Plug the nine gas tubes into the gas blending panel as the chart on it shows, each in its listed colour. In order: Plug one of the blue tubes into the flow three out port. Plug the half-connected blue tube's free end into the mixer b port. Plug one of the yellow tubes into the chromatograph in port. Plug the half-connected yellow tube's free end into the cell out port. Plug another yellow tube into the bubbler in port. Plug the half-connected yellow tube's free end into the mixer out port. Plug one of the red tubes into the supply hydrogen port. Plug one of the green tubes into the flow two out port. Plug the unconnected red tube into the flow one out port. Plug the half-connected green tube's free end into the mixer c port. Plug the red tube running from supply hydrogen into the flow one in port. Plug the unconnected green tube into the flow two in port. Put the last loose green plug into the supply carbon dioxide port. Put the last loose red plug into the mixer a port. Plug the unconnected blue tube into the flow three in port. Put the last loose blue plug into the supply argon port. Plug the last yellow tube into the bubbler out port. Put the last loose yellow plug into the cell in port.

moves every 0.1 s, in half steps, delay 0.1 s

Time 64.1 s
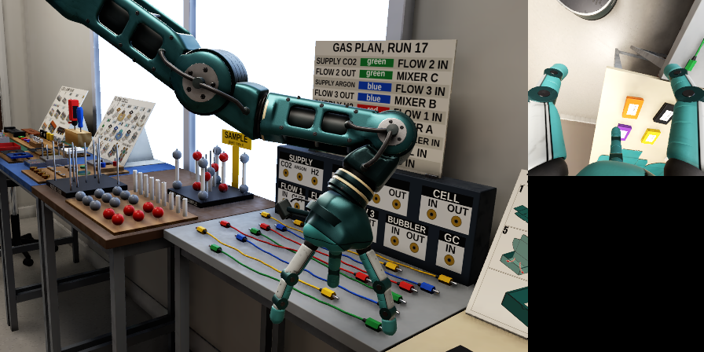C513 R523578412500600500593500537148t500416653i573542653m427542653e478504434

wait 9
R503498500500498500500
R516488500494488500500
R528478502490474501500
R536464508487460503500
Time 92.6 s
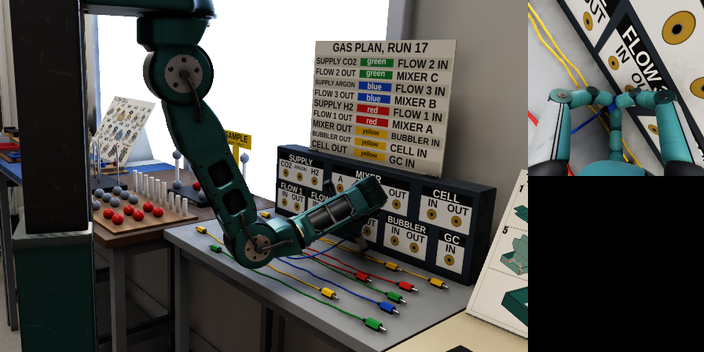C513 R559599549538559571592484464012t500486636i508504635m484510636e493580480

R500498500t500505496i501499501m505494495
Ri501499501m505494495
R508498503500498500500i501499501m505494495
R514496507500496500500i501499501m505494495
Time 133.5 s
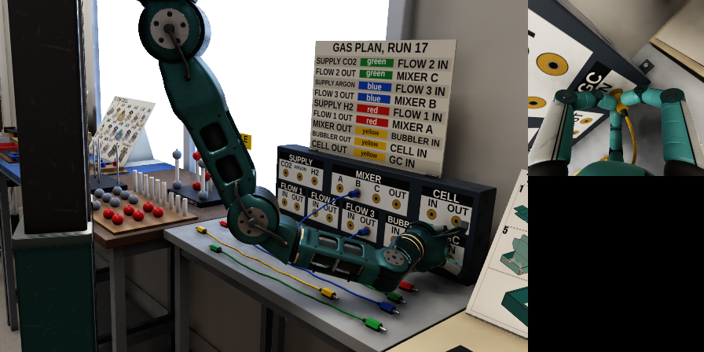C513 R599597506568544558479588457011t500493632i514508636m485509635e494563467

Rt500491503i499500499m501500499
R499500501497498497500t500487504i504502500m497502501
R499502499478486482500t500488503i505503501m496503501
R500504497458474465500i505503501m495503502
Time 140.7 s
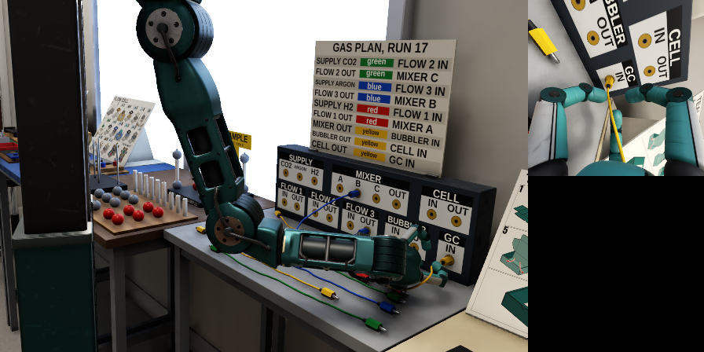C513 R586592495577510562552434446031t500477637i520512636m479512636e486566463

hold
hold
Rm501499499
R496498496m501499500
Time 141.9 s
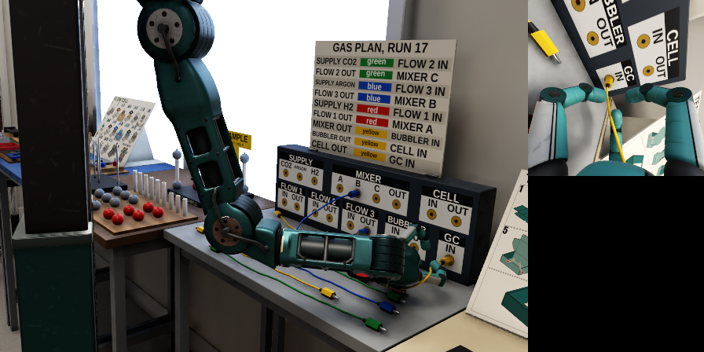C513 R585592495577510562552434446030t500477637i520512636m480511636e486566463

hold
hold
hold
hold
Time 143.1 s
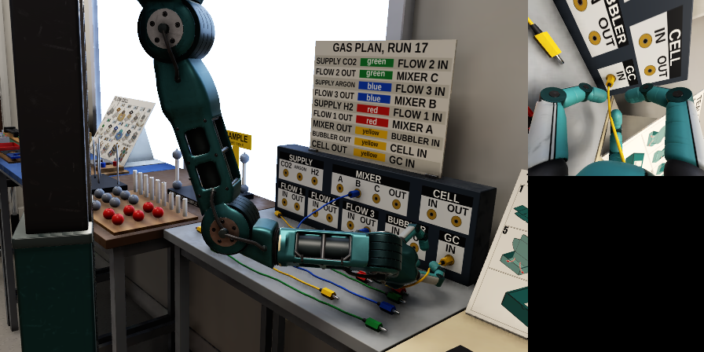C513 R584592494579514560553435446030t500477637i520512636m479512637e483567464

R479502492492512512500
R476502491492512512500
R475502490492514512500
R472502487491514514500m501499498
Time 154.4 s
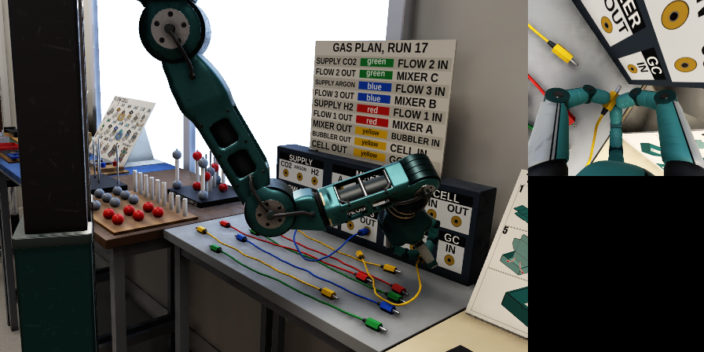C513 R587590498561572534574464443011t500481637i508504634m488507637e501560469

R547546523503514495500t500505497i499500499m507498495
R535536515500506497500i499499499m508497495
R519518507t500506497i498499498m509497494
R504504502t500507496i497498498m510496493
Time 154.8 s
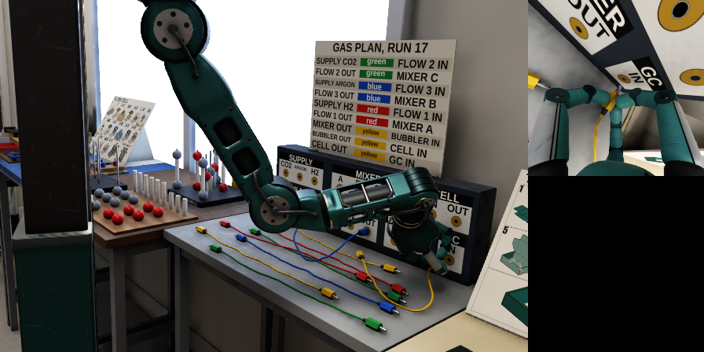C513 R596598502566569529567463436011t500481637i507504633m488507637e504558471

Rt500506497i499499499m509497494
Rt500504498i502501502m506499496
Rt500505497i502501501m508498495
R505502503500504503500t500504498i502501502m507499496
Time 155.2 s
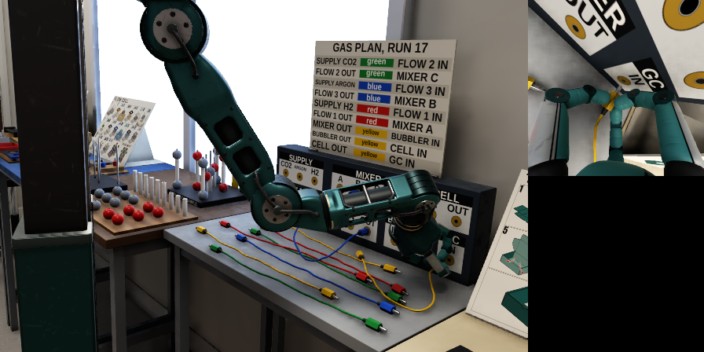C513 R596598502566569529567462436010t500482637i506504633m488507637e504558471

R509502508497508505500m507498496
R511502509497508503500m507499496
R508500506m507499496
R508500506500500500500t500505497i499500499m508498495
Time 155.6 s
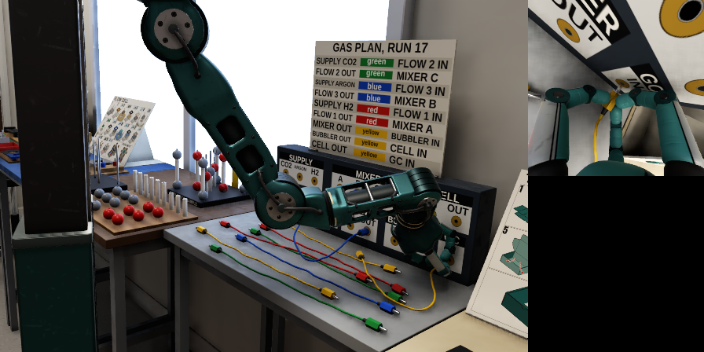C513 R598599503566571525565463434011t500481637i507504634m488507637e506557472

R508498506501498499500t500506496i498499498m509498494
R503496503512492487500m509498494
R501494501523484472500t500506497i499500500m509498495
R501494501528482465500t500505498i501500501m508499496
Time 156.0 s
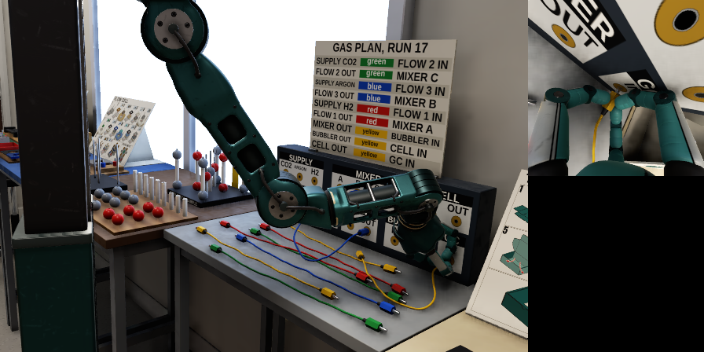C513 R599598504569564532565462434010t500482637i506503632m487507637e504558470

R501492501527484468500t500504498i502501502m507499496
R503494503517490480500t500505497i501500500m509498495
R505498503i499500499m510498494
R507498505t500506496i498499498m511497493
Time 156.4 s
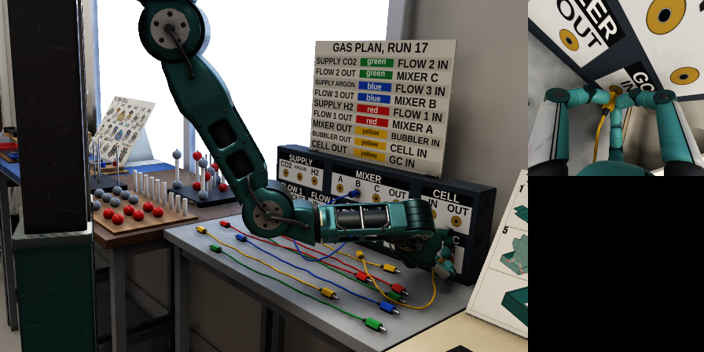C513 R599597505576545548564460435011t500482637i507504633m487507638e501560468

R508498506t500507496i497499498m511497493
Rm512497492
Ri498499499m512497493
Rm512497493
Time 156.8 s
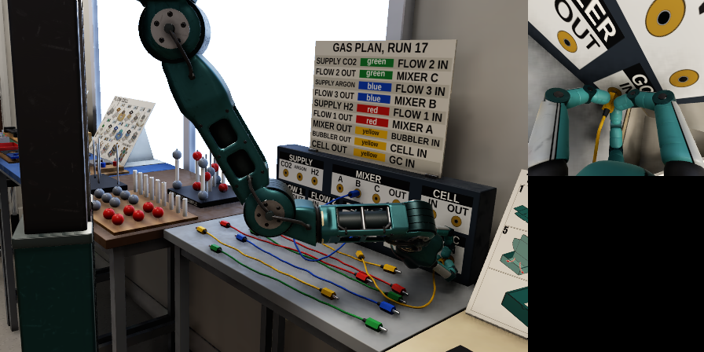C513 R600597505576545548564460435009t500482637i505503631m487507637e502560468

Rm512497493
Rt500506497m509498495
R501500501t500502499m503499498
R500500500t500499500i501500500m499500500
Rt500498500i502501500m499501500
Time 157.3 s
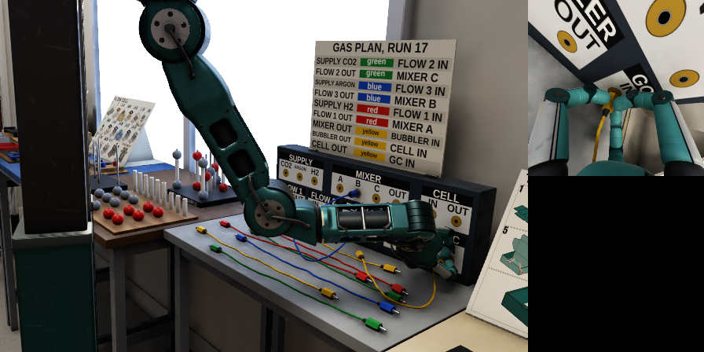C513 R600597505576544548564460435009t500481637i504502631m487508638e501560468

R500500500500498497500t500498500i503502501m498501500
R497504500501492486500t500497500m498501500
R495508497502486472500t500496500i504502501m496502500
R493510495502484466500t500498500i507504502
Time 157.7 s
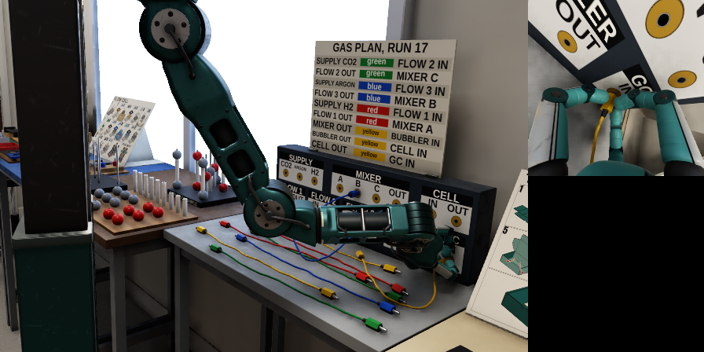C513 R600597506577538551564455437014t500479637i507504632m485509638e500560467

R495510497502484466500t500501500i507504502
R496510498501484465500i507504503m499501499
R496508498502486466500i505503503
R496504498501492477500t500501499i504502502
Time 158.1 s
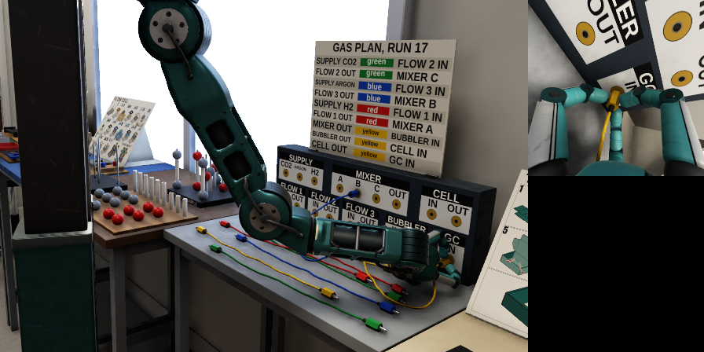C513 R599598505578517561557440444022t500478637i514508634m482510637e500560465

R499500499
hold
Rt500503500i498499501m503498500
Rt500505500i496498501m505497500
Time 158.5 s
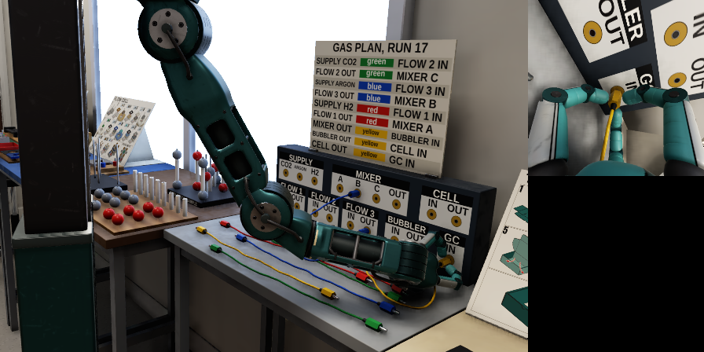C513 R598598505577512562554436445023t500480636i517510636m482510637e501560465

hold
Rt500504500i496497500m505497500
Rt500504500i495497499m505497499
Rt500499500m500500499
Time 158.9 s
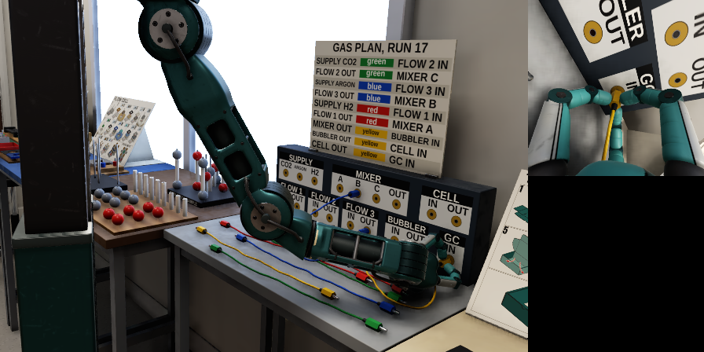C513 R598598505577512562554437445013t500484637i512507637m487507637e500560465

Rt500502498i496498497m505497496
Rt500509493i488493489m514492489
Rt500514490i483490484m519489484
R501502501i483490485m517490485
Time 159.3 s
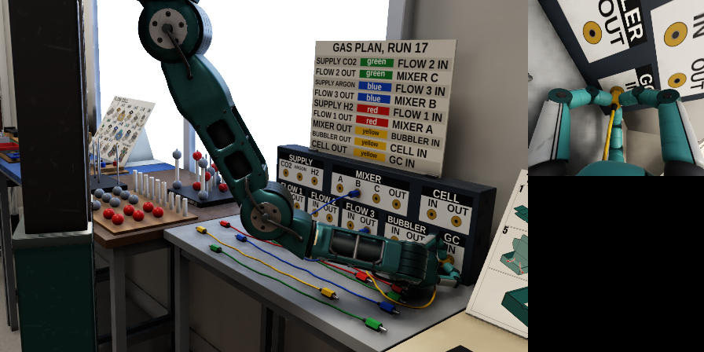C513 R598598505577511562554436445011t500486635i511507636m488507636e501560465

R503502503i482490484m518489484
R505502506t500514490i480488482m520488482
R508504506500500500500t500515489i478487479m522487480
R511504509t500516488i477487478m523487479
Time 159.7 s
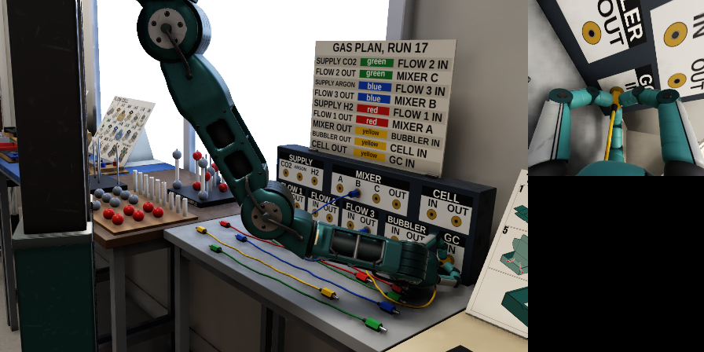C513 R599598505577511562554436445011t500486635i511507636m488507636e501560465

R513504512500500500500
R515504514
R518504514501500499500
R518504514
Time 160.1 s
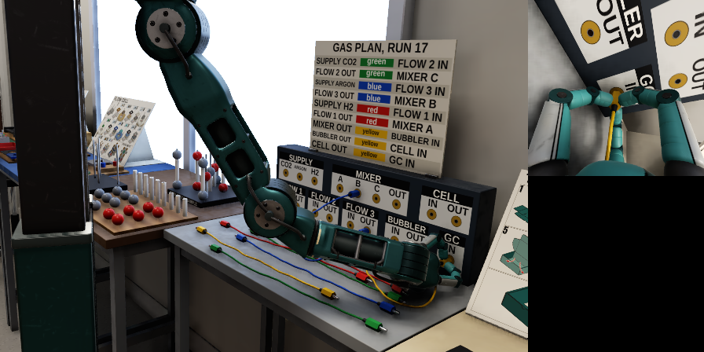C513 R599598506577510563553437444010t500486635i511507636m488507636e503559465

Rt500512492i482490485m518490486
R505502506t500504498i493496496m507496496
R503502503t500499500i500500501m500500501
R501502501499500501500t500498500i501500500m499501500
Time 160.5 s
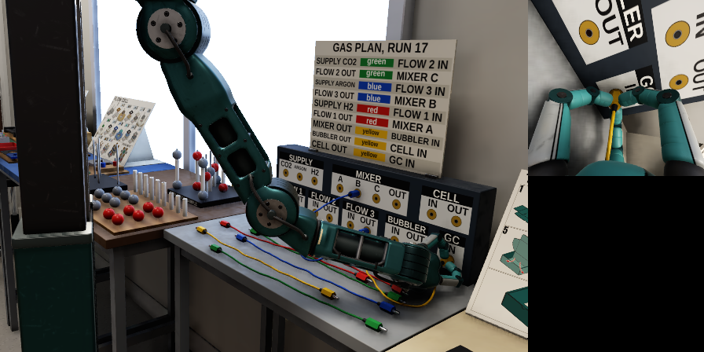C513 R600598506577509563553437444011t500485635i512507636m489507636e503559465

R500502500t500498500i502501500m498501500
Rt500498500m498501500
R497500500t500494501i506504500m494503500
Rt500491501i508505500m493504500
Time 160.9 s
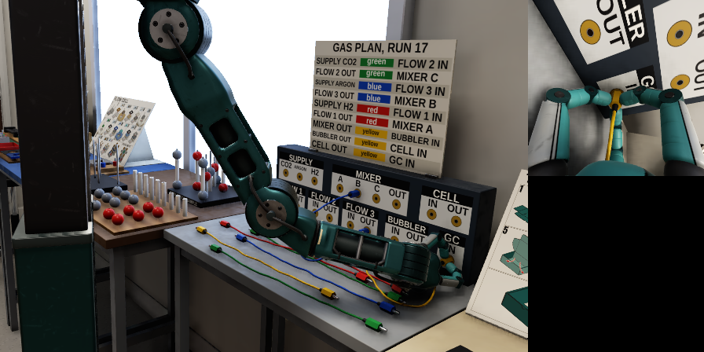C513 R600598506577510562553437444017t500482635i514508636m486508636e502559465

Rt500490501i507504500
Rt500492501i503502500
Rt500494501
R496506498t500493501i502501500m497501500
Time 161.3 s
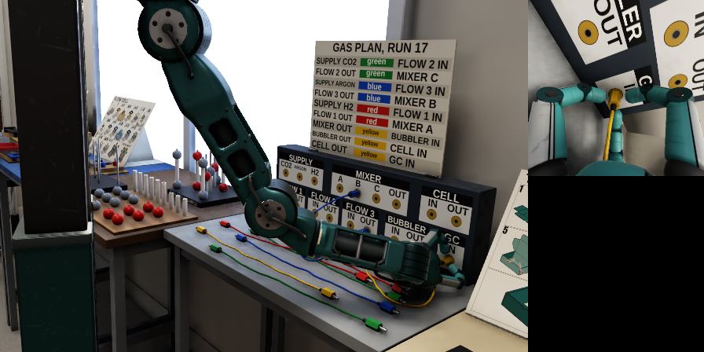C513 R600598506578510562553437444032t500474636i520512636m480512636e502559465

R482504489t500493500i503502500m497502500
R469502477t500494500
R461498471
R462492469
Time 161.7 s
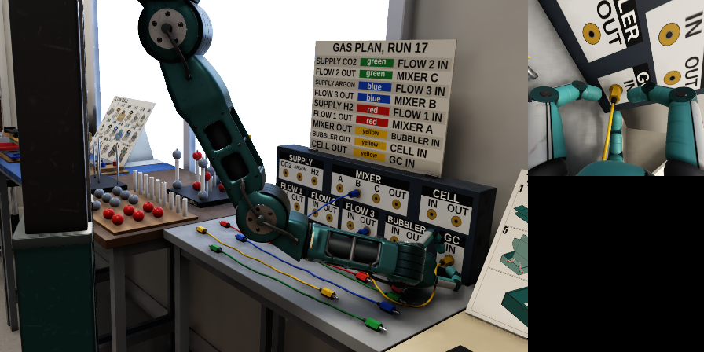C513 R593597501577511562554437444041t500467636i523513636m477513636e496562464

R466482471t500500501
R470474476501502501500t500505500
R473470481509508510500t500506500
R474468488517514522500
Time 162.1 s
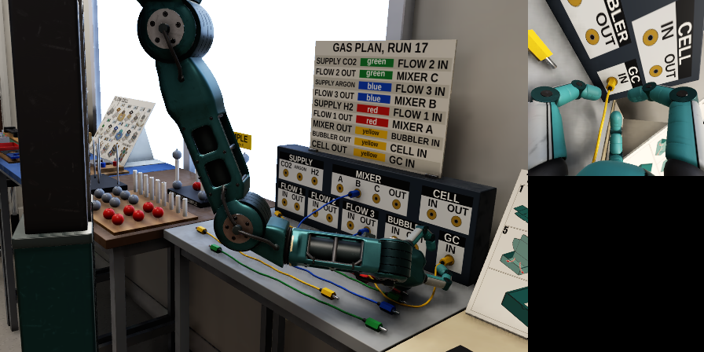C513 R588593497579512560554440441039t500471637i523513636m477513636e488566463

R472468498525518531500
R470468505529524539500t500501500
R468470512533526543500
R466474516534526545500
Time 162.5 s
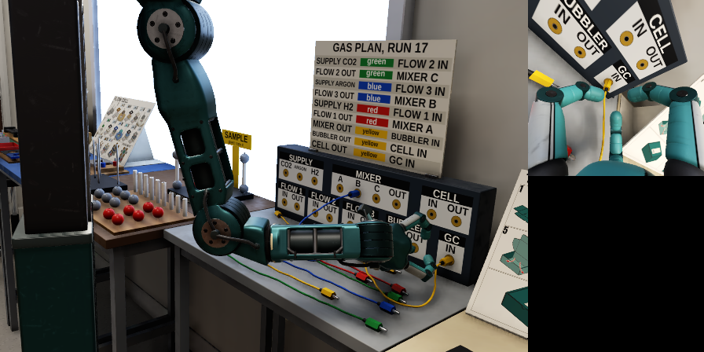C513 R582586497583523550555470422037t500473637i523513636m477513636e478568466

R466476519533526543500
R466478519533526543500
R466482522534526545500
R466484522534528545500
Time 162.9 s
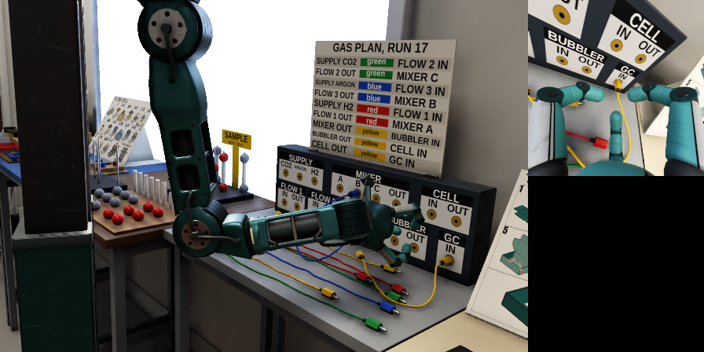C513 R574582501582540541542508410037t500473637i523513636m477513636e469570468

R466488522531526544500
R465494523531526544500
R465500523533526543500
R465504523533526543500
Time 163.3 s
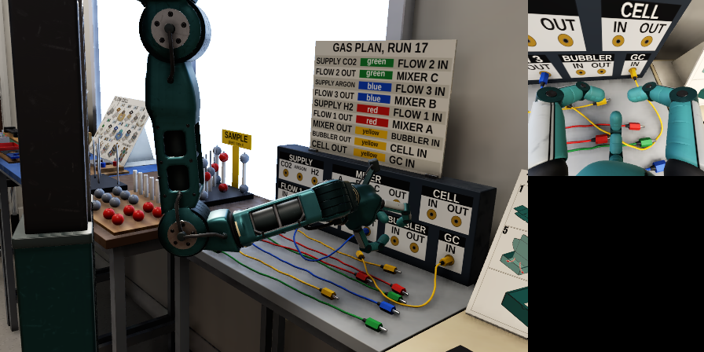C513 R566580506574557537515540410037t500473637i523513636m477513636e462570469

R466510522534528545500
R468514521533528546500
R468516521531526544500
R470518521533526543500
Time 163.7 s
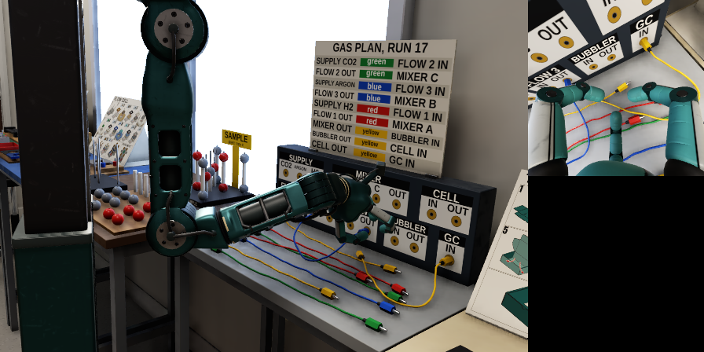C513 R559583511560570539480560423037t500473637i523513636m477513636e457570468

R473526521533526543500
R479530521530524540500
R489538521521518530500
R499542520512510516500
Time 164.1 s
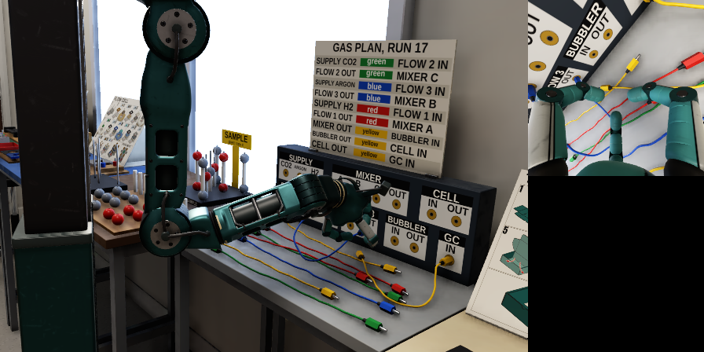C513 R554590516546576546451565442037t500473637i523513636m477513636e455570468

R502528511505504509500
R501510504
hold
hold
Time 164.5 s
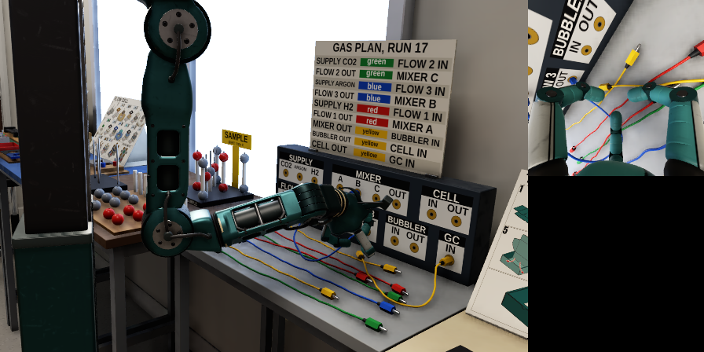C513 R554594518544577547447564445037t500473637i523513636m477513636e455570468

R509510508
R517524517
R523534523
R524538524
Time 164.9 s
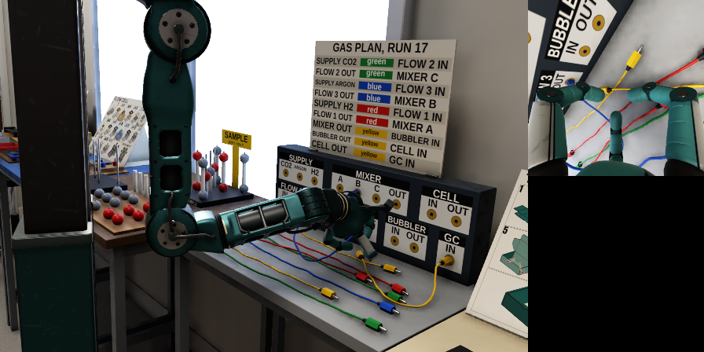C513 R557598521544577547447564445037t500473637i523513636m477513636e459570468

R521538521
R517534517
R511526512
R507518507
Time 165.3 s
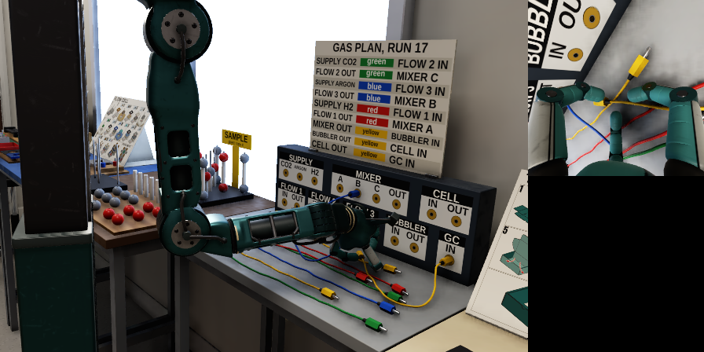C513 R561606524544577547447564445037t500473637i523513636m477513636e463570470

R503510503
hold
hold
Rt500505500i496498501m504498501
hold
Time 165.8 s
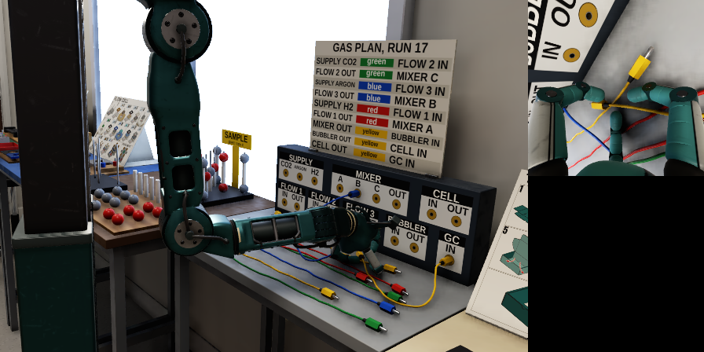C513 R562607525544577546447564445037t500473637i523513636m477513636e463570470

Ri496498500
R500502500t500503500i495497500m505497500
Rt500503500i495497500m505497500
Rt500503500
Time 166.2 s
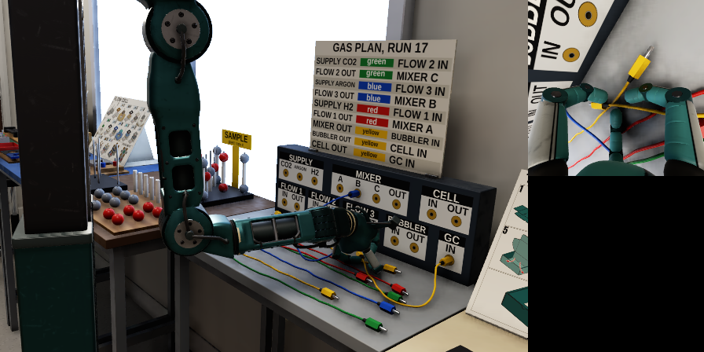C513 R562607525544577546447564445025t500479637i518510637m482510637e463570470

Rt500504500i495497500m505497500
Rt500504500i495497500m505497500
Rt500504500i495497500m505497500
Rt500504500i496497500m504498500
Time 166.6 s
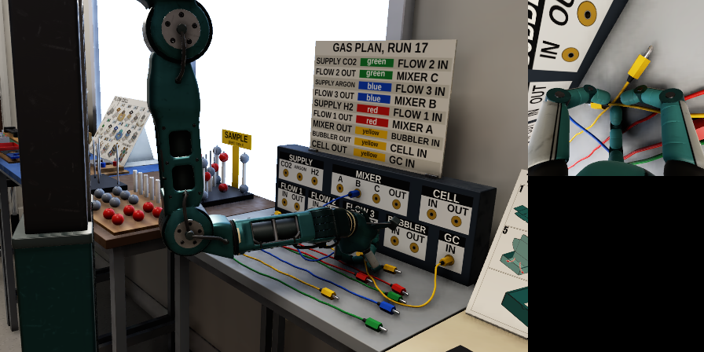C513 R562607525544577546447564445014t500483637i513507637m488507637e463570470

Rt500505500
Rt500505499m502499499
Rt500502498i496498497m504498497
Rt500501500i499500499m501499499
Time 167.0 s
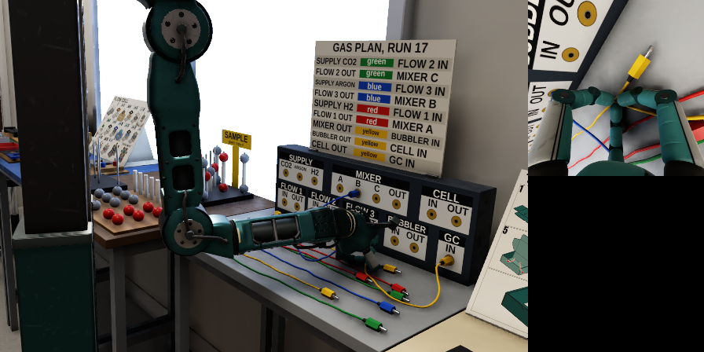C513 R562607525544577546447564445005t500489636i509505637m491505637e463570470

R500496500
R500488500t500501501
R500480500i500500501
R500474500
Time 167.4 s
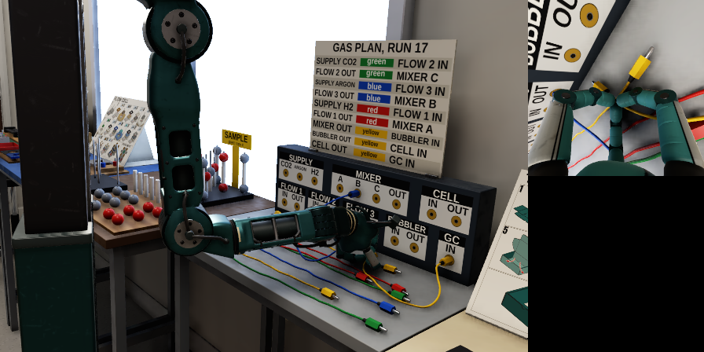C513 R562605525544577546447564445004t500489636i509505636m491505636e463570470

R500478500
hold
R500498500
hold
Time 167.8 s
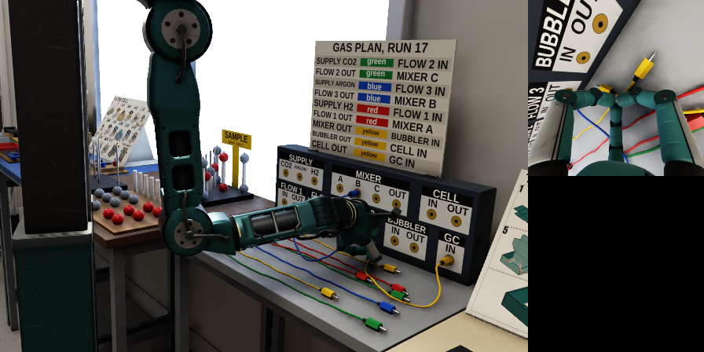C513 R562602525544577546447564445004t500490636i509505637m491505636e463570470

hold
R499494499
R495488494
R491486487
R490488480
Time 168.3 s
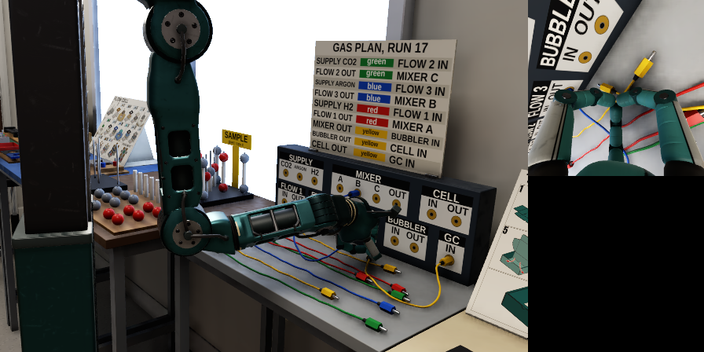C513 R561600523544577546447564445004t500490636i509505637m491505636e462570469

R486494475
R485500471
R483506472
R487508477
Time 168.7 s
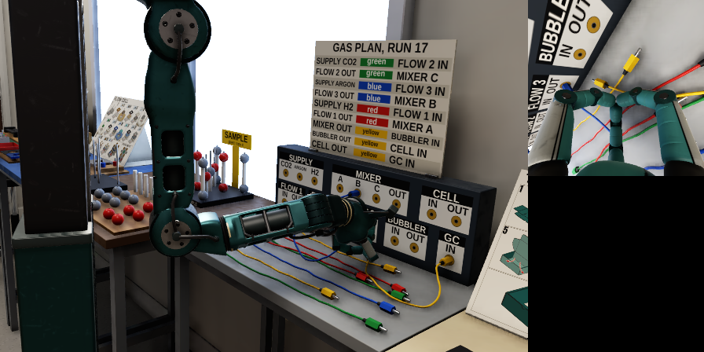C513 R557600517544577547447564445004t500490636i509505637m491505636e458570468

R490514482
R495516488
R498516494
R500514497t500497500i502501500m498501500
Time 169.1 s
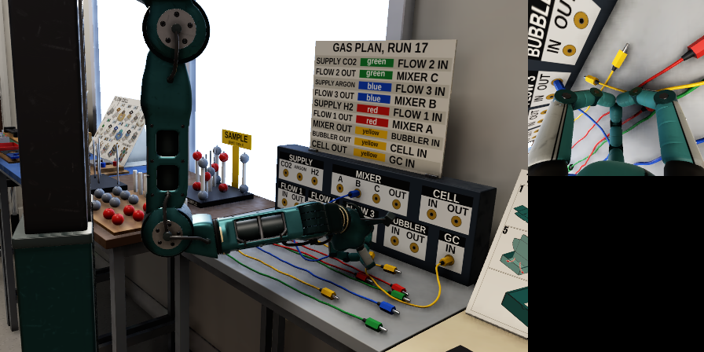C513 R556602515544577547447564445004t500490636i509505637m491505636e456570468

Rt500492500i507504500m493504500
Rt500487500i511506499m489506500
Ri510506500
hold
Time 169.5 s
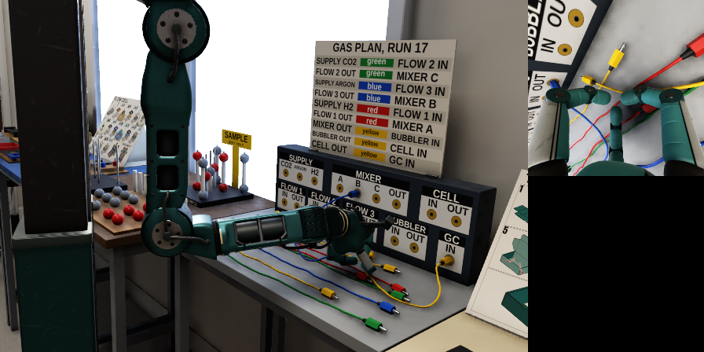C513 R556603515544577547447564445025t500478636i517510636m483510636e456570468

hold
hold
hold
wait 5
R500492500
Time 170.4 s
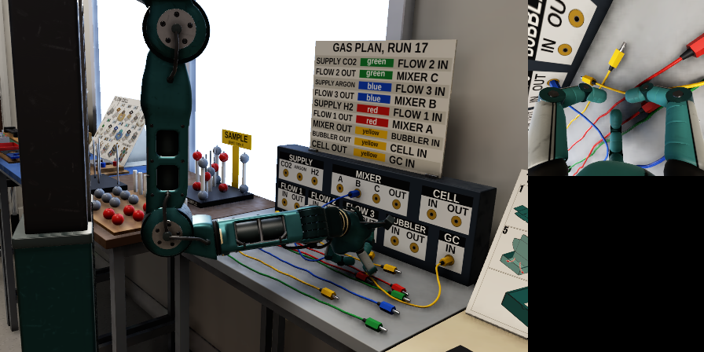C513 R556603515544577546447564445030t500476636i520512637m480511636e456570468

R497484500
R494474500
R493468498
R493468498
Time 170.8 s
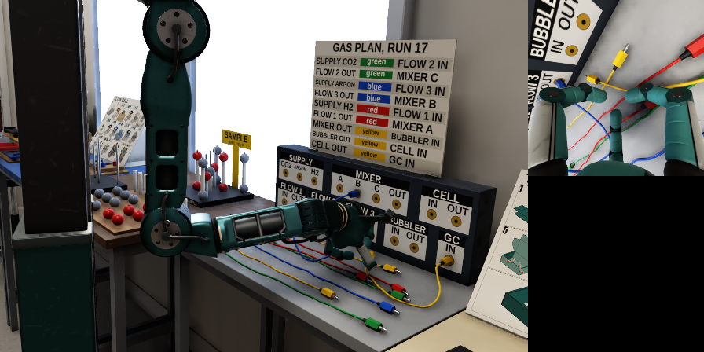C513 R555598514544577546447564445030t500476636i520512637m480511636e455570468

R494472500
R497484500
hold
hold
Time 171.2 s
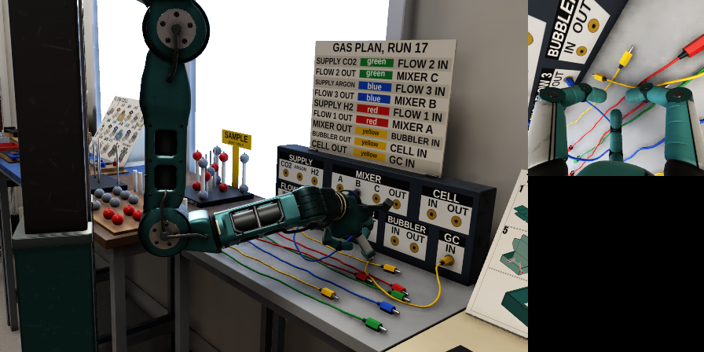C513 R554595514544577546447564445030t500476636i520512637m480511636e455570468

R509506516500500497500t500499500m499501500
R519510534
R527514548498500494500
R529518554496500493500
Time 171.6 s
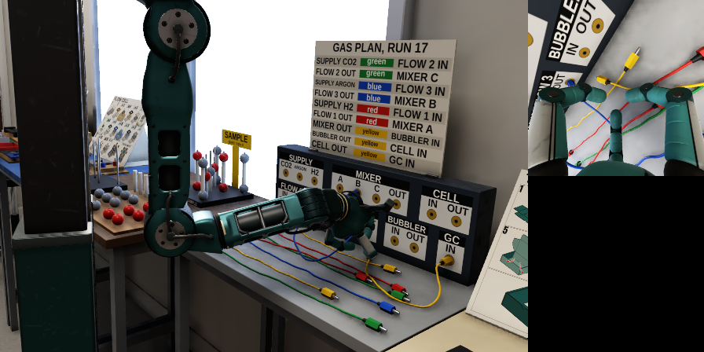C513 R558596521546576546449565444031t500476636i520512637m479512636e458570468

R529520557496498493500
R529522554499498493500
R527528543
R522532531
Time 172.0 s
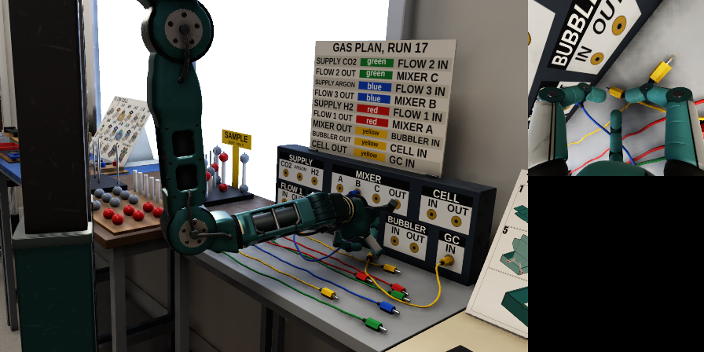C513 R564602532549575545452566443032t500476636i520512637m479512636e466570471

R514528519
R509522510
R504512504
hold
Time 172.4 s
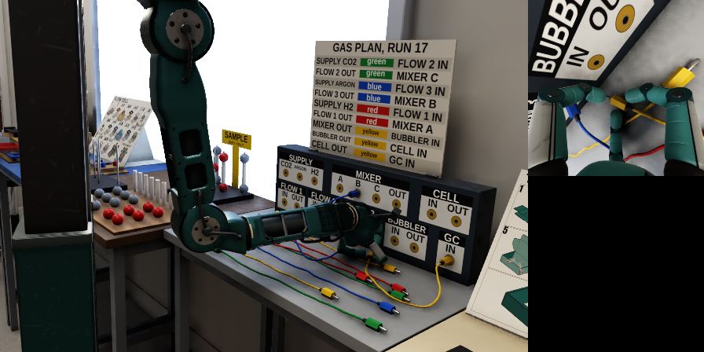C513 R567606535549574546452567443031t500476636i520512637m480512636e469570473

hold
Rm498501501
Rm498501502
Rt500503500i497498499m501500501
Rt500505500i495497500m503498501
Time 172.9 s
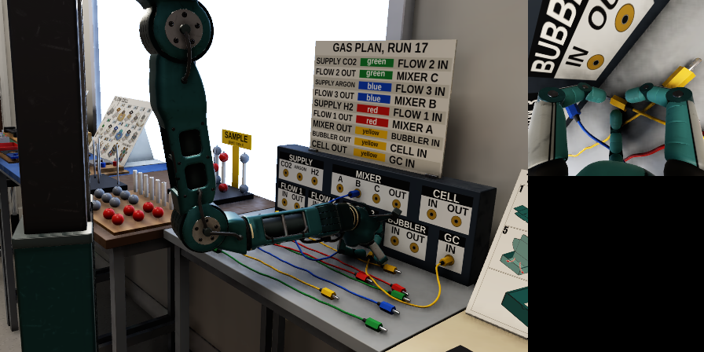C513 R567606535548575546452566443030t500476636i520512637m480511636e470570473

Rt500505500
Rt500504500i496498500m503498501
Rt500504500i495497500m504498500
Rm504498500
